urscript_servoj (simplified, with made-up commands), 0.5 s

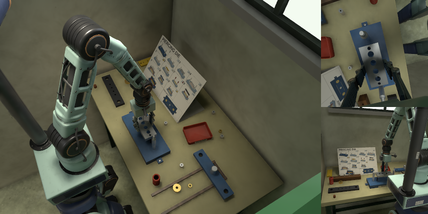R joints -14 20 1 137 -1 23 -75, 344 81 106, 0 0 -100, -100 1 0, 60. Torso joints 414. Base. Camera 91 -506 1099, 30 52 -80, 88 -48 2
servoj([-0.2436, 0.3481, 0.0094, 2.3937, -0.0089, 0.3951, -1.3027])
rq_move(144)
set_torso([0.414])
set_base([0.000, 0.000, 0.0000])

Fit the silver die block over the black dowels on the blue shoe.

servoj([-0.2417, 0.3840, 0.0113, 2.3903, -0.0099, 0.3698, -1.3017])
rq_move(162)
